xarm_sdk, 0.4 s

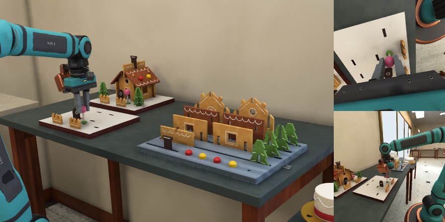R 391 221 74, 0 1 -100, -97 -25 0, 25. Camera -232 -1210 474, 55 79 -27, 81 -58 -4
arm.set_servo_cartesian([391.4, 220.9, 73.6, -179.8, 0.3, -75.6])
arm.set_gripper_position(193)

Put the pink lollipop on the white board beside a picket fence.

arm.set_servo_cartesian([391.4, 220.9, 67.1, -179.8, 0.3, -75.6])
arm.set_gripper_position(183)
